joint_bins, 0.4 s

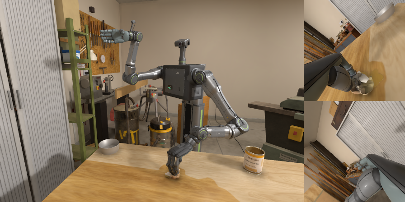R joints 86 0 103 -1 -101 98, 709 59 843, 59 79 -17, 80 -60 3, 114, tips 18 -13 147, 25 124 148, 5 125 149, -15 125 145, -33 123 122. L joints -3 45 106 38 -47 -5, 575 519 96, 28 14 -95, -94 26 -24, 0, tips 18 -47 149, 25 -64 151, 5 -61 149, -15 -57 145, -33 -60 130. Torso joints 695. Camera 1068 1073 645, -53 -82 -22, -84 54 0

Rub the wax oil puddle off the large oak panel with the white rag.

128 128 128 128 128 128 255 128 128 128 128 128 128 128 128 128 128 128 128 128 128 128 132 112 137 111 115 131 0 128 128 128 128 128 128 128 128 128 128 128 128 128 128 128 128
